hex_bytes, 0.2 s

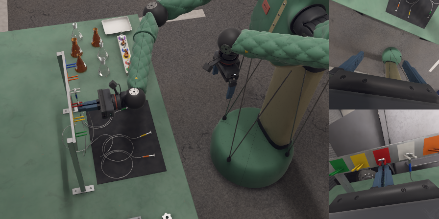R -282 1307 986, -97 0 -23, -23 0 97, 4. L 242 1169 1004, 0 100 0, -34 0 94, 110. Camera 1631, 2 80 60, 100 -3 0

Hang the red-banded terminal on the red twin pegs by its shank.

7C8802843800800800FEF800800800800800800000
